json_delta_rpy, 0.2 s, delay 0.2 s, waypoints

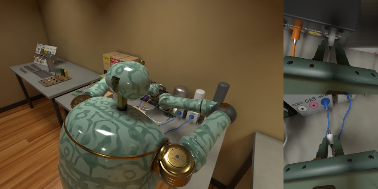R 547 -38 131, 55 -2 -83, -2 -100 1, 16. L 701 148 71, 54 0 -84, -1 -100 -1, 28. Base. Camera -185 -298 732, 70 49 -51, 59 -80 4

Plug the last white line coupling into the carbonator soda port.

{"right": {"position": {"x": -0.4, "y": -0.6, "z": 0.6}, "rotation": {"roll": 0.0, "pitch": 0.4, "yaw": 0.1}, "grip": 0.00}, "left": {"position": {"x": -40.4, "y": -2.1, "z": 46.4}, "rotation": {"roll": -0.1, "pitch": 0.4, "yaw": 0.0}}, "base": {"forward": 0.3, "left": 0.6, "turn_left": 0.0}}
